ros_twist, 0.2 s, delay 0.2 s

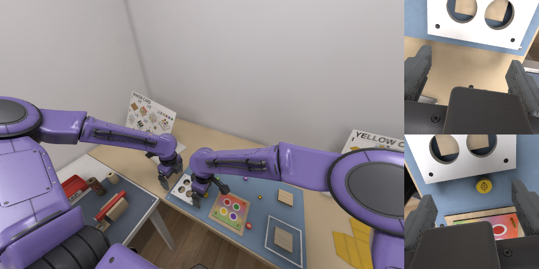R 382 131 46, 0 0 -100, 100 -10 0, 94. L 398 285 46, 0 0 -100, -100 10 0, 94. Base. Camera 128 32 590, 71 29 -64, 38 -92 0

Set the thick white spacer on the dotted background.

right_twist: {linear: {x: 0.005, y: 0.021, z: -0.007}, angular: {x: 0.00, y: 0.00, z: 0.00}}
right_gripper: {position: 0.094}
left_twist: {linear: {x: -0.003, y: -0.022, z: -0.007}, angular: {x: 0.01, y: -0.03, z: 0.00}}
left_gripper: {position: 0.094}
cmd_vel: {linear: {x: 0.000, y: 0.000}, angular: {z: 0.00}}
